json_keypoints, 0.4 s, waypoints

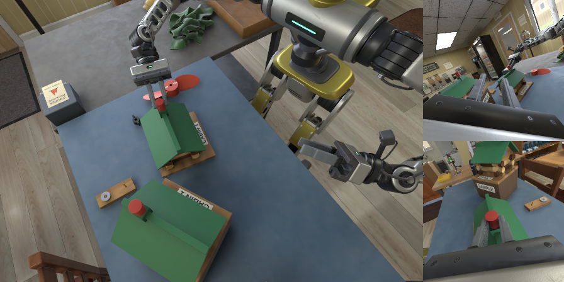R 482 -198 170, 41 80 -44, 89 -46 0, 23. L 354 205 259, 45 -88 15, -64 -43 -63, 34. Base. Camera 673 261 771, -31 -37 -88, -72 69 -4
{"right": {"points": [432.8, -294.2, 222.7, 463.0, -188.4, 170.4, 501.0, -207.8, 170.4]}, "left": {"points": [299.8, 310.8, 241.4, 336.4, 193.4, 242.5, 370.8, 216.7, 276.4]}, "base": [0.0, 0.0, 0.000]}

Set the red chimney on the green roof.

{"right": {"points": [430.1, -299.7, 227.5, 452.3, -190.1, 174.7, 505.4, -217.2, 174.4]}, "left": {"points": [299.9, 311.0, 242.6, 336.2, 193.6, 242.6, 371.0, 216.6, 276.3]}, "base": [-0.6, 0.0, 0.000]}
